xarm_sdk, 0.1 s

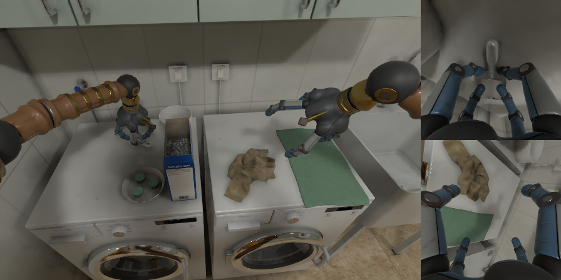R 622 -329 272, 54 24 -81, 81 -42 42, 176, tips 0 -98 179, 98 0 179, 0 98 179, -98 0 179. L 882 260 40, 14 16 -98, -98 -11 -16, 47, tips 0 33 179, 34 0 179, 1 -33 179, -33 0 179. Camera 120 -9 711, 72 -7 -69, -9 -100 0
right.set_servo_cartesian([622.2, -329.4, 271.9, 152.7, -24.7, 74.7])
right.set_gripper_position(765)
right.move_thumb(0.0, -98.0, 178.5)
right.move_index(98.0, -0.3, 179.0)
right.move_middle(-0.2, 97.5, 178.7)
right.move_ring(-97.8, 0.3, 179.0)
left.set_servo_cartesian([882.1, 259.7, 39.8, -170.6, 7.8, -82.2])
left.set_gripper_position(205)
left.move_thumb(0.0, 33.4, 178.9)
left.move_index(33.5, -0.2, 178.5)
left.move_middle(0.5, -33.3, 179.0)
left.move_ring(-33.0, 0.4, 178.5)

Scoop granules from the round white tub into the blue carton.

right.set_servo_cartesian([622.1, -329.2, 272.1, 152.7, -24.7, 74.7])
right.set_gripper_position(767)
right.move_thumb(0.0, -97.5, 178.5)
right.move_index(98.3, -0.3, 179.0)
right.move_middle(-0.2, 97.5, 178.6)
right.move_ring(-98.2, 0.3, 178.9)
left.set_servo_cartesian([881.5, 259.9, 38.0, -170.6, 7.8, -82.2])
left.move_thumb(0.0, 33.1, 179.0)
left.move_index(33.6, -0.2, 178.5)
left.move_middle(0.5, -33.4, 179.0)
left.move_ring(-33.2, 0.5, 178.5)
